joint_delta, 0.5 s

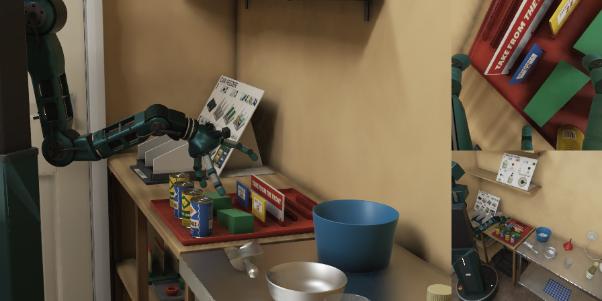R joints 65 1 114 29 -49 144, 326 -398 84, 32 -42 -85, -70 50 -51, 148, tips 0 -93 147, 80 46 148, -79 46 148. Torso joints 723. Base. Camera -1314 -1400 587, 83 51 -22, 52 -85 1

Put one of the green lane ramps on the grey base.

R500489459525545464500t500499500i499500501m501500501 B500500500
